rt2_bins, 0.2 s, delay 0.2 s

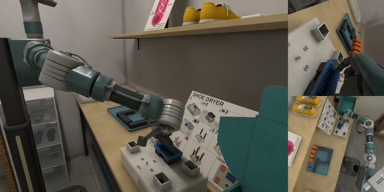R 436 -575 126, 45 1 -89, 0 100 1, 27, tips 15 19 124, 17 78 125, 7 45 63, -10 43 56, -22 41 51. Base. Camera 93 -1032 497, 45 84 -30, 88 -48 -1

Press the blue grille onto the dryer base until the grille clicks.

0 128 128 128 128 128 128 172 128 123 129 128 133 128 128 128 128 128 128 128 128 128 128 128 128 128
